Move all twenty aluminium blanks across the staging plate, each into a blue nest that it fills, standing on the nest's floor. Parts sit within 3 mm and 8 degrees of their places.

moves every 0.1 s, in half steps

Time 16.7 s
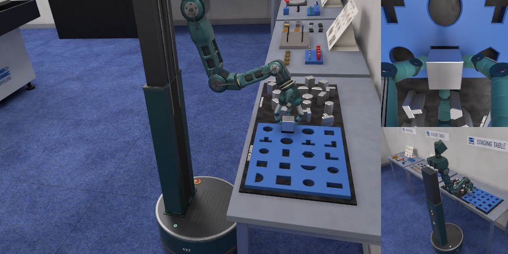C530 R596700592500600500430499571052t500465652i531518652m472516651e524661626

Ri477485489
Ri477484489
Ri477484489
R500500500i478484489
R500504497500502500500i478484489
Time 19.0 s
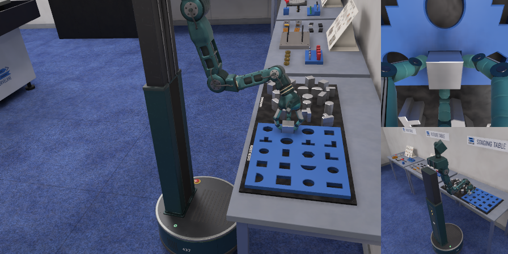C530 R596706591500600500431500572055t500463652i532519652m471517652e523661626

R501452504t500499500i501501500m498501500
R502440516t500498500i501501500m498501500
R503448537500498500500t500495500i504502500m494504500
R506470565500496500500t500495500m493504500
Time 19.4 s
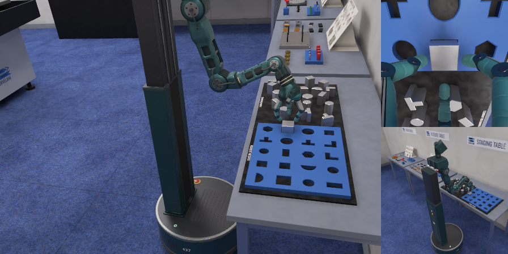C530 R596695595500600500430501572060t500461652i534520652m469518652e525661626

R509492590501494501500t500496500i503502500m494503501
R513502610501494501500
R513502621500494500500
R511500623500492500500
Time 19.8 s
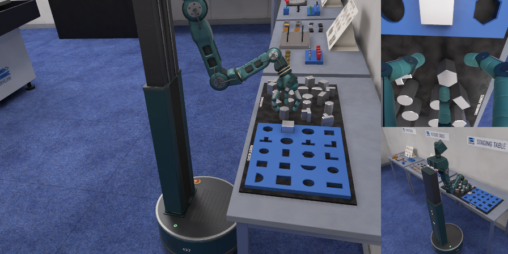C530 R599694617500600499427501569069t500457652i537521652m463521653e524661632

R510500622501492501500
R510500622501494501500
R508500623501494501500
R506500623503494500500
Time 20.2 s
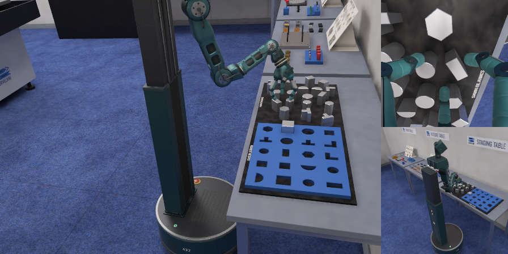C530 R600694644500600499424500565069t500457652i537521652m463522653e528660640

R503500620503494500500
R501500607501494499500
R500502586
R498506557501498501500
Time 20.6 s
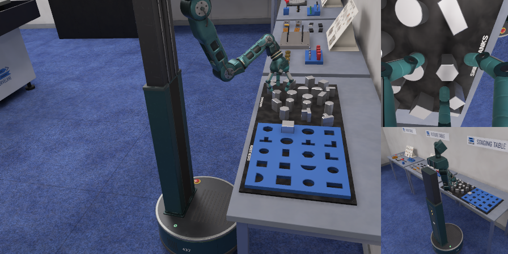C530 R600694667500600499421501562069t500457652i537521652m463522653e531658648

R499508533501498501500
R499506513
hold
hold
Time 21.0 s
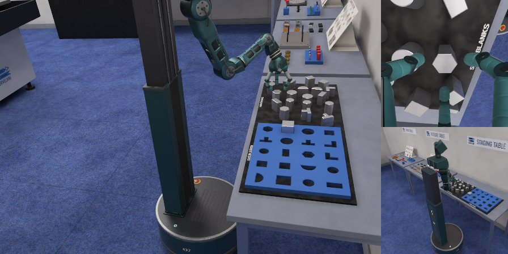C530 R600695671500600500421500561069t500457652i537521652m463522653e532657650

R500510500t500504500i496498500m504498500
R499524501
R499534501t500504500i496498500m505497500
R500538500t500504500i496498500m504498500
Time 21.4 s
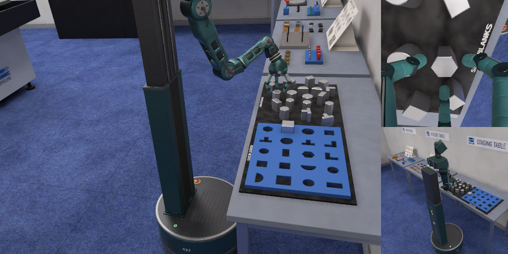C530 R600700672500600500421500561062t500461652i534519652m466520653e531657650

R500532500t500505499i494496498m507496498
R500522500t500501500i499499500m502499500
R500512500t500503499i495497499m505497498
Rt500509498i489494497m511493497
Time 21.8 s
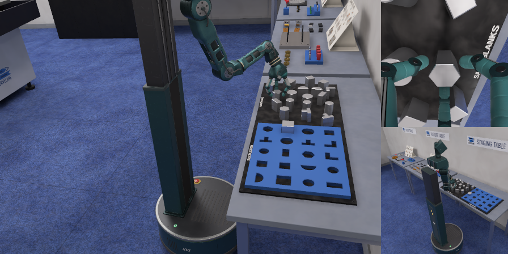C530 R600705672500600500421500561053t500464652i530517652m471517652e530658649

Rt500500501i501501501m498501501
hold
Ri507504502m492504502
Rt500503501i497498501m503498501
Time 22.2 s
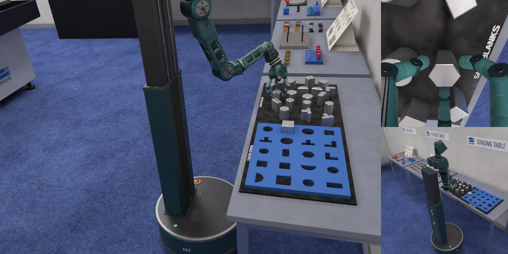C530 R600705672500600500421500561053t500465653i530517652m470517653e530658649

Rt500510500i490494500m510494500
Rt500513500m511494500
Rt500505498i495497498m505497498
Rt500508496i490494495m510494495
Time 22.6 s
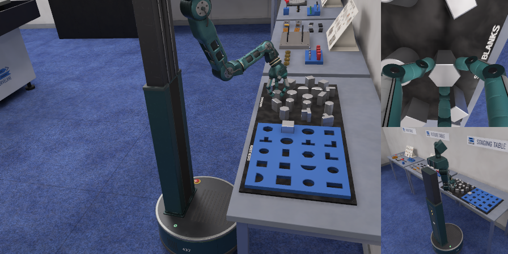C530 R600705672500600500421500561038t500473653i524514653m476514653e530658649

Rt500514494i482490491m518490491
R500492500t500516494i480489490m520488490
R500472500t500515494
R500448494
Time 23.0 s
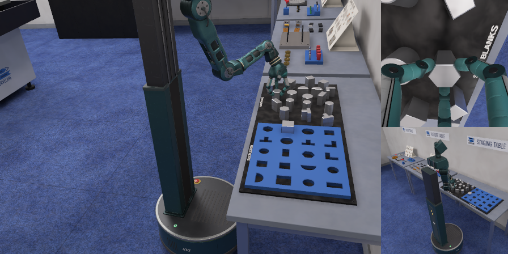C530 R600703672500600500421500561036t500474652i523513652m477513652e531658649

R498426482500502500500
R491422460500508500500
R484442428500514500500
R476466398500520500500
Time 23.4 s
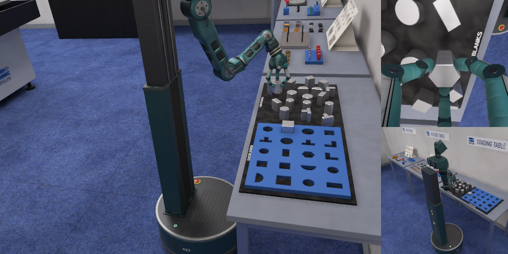C530 R599689663500600500424500565036t500474652i523513652m477513652e531658647

R468484376500526500500
R459494365499530501500
R450500362499532501500
R446500363499536501500
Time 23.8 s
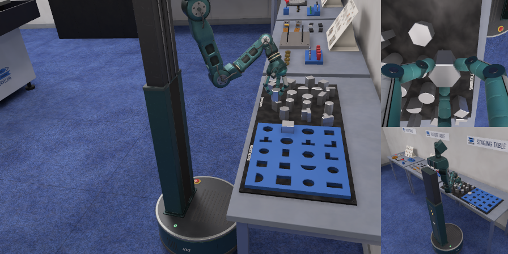C530 R590687635500600501440500580036t500474652i523513652m477513652e523661637

R445502365499538501500
R445512370499538501500
R449540383499536501500
R457558401497532500500
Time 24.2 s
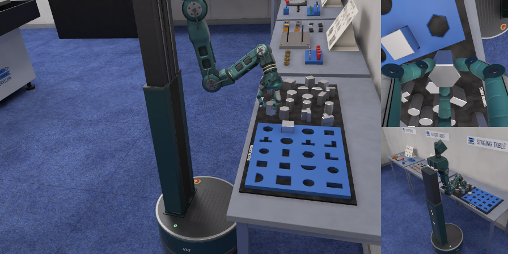C530 R579690608500600501464499593036t500474652i523513652m477513652e515663632

R470554434497522500500
R484538462497514500500
R494520483
R499506496
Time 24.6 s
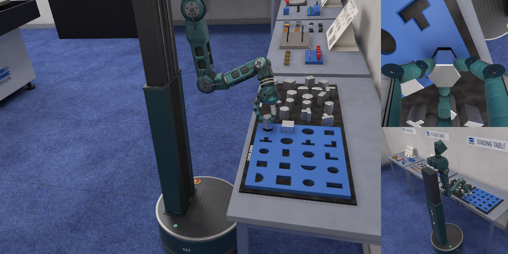C530 R574699597500600501475499597036t500474652i523513652m477513652e510663631

hold
hold
R500500500
R500504500
